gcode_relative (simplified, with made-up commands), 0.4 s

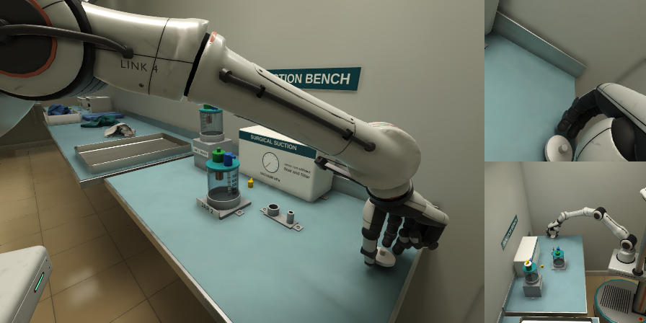R 869 -126 39, 3 0 -100, 100 8 3, 61, tips 21 26 176, 34 108 178, 9 108 178, -14 57 94, -30 56 84. Base. Camera 423 -357 393, 38 86 -35, 91 -40 1

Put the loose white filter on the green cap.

G91 G1 X-0.1 Y0.2 Z-4.7 A0.0 B0.0 C0.0 S59.9
M100 (thumb) -0.2 1.1 0.0
M100 (index) 0.0 -1.0 0.0
M100 (middle) 0.0 -1.5 0.0
